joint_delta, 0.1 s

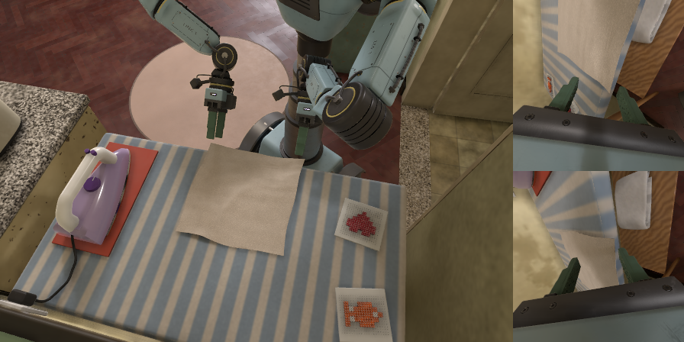R joints 86 23 -128 121 5 -61 17, 414 -16 46, 66 39 -64, -56 -32 -77, 65. L joints 81 20 -136 139 29 -116 72, 294 195 45, 66 38 -65, -56 -33 -76, 65. Torso joints 303. Camera 712 481 775, -34 -38 -86, -69 72 -5

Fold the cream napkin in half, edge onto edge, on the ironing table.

R468514516501483492481500 L497479485489511504524500 T499
